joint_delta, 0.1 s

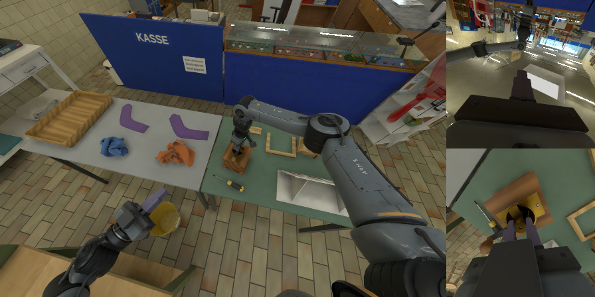R joints 79 32 -96 60 -75 -2 97, 589 -294 176, 0 0 -100, 37 -93 0, 24. L joints 28 72 -62 133 10 13 56, 409 84 433, 42 -90 8, 91 42 0, 0. Torso joints 579. Base. Camera 222 -29 878, 48 -22 -85, -42 -91 0

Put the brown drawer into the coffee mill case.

R497502506500498496523476 L500500500500500500500501 B500500500
